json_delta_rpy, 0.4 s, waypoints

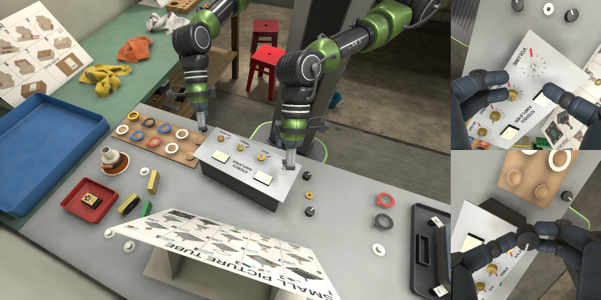R 483 -156 164, -1 -2 -100, -79 -62 2, 17, tips 0 -17 129, 12 17 130, -12 17 130. L 473 108 166, 0 -1 -100, 87 50 -1, 38, tips 0 28 130, 12 -27 130, -12 -26 130. Base. Camera 853 185 703, -48 -34 -81, -54 84 -4

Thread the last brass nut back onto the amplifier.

{"right": {"position": {"x": 0.5, "y": 105.4, "z": -3.4}, "rotation": {"roll": -0.8, "pitch": 1.3, "yaw": 18.4}, "grip": 0.01, "thumb": {"thumb_x": 0.0, "thumb_y": 9.4, "thumb_z": -4.3}, "index": {"index_x": 0.0, "index_y": -11.8, "index_z": -7.6}, "middle": {"middle_x": 0.0, "middle_y": -10.0, "middle_z": -5.1}}, "left": {"position": {"x": -10.3, "y": 83.4, "z": -3.2}, "rotation": {"roll": -1.9, "pitch": -1.4, "yaw": 52.6}, "thumb": {"thumb_x": 0.0, "thumb_y": -0.3, "thumb_z": -0.4}, "index": {"index_x": 0.0, "index_y": -0.1, "index_z": -0.1}}, "base": {"forward": 0.0, "left": 0.1, "turn_left": 0.0}}
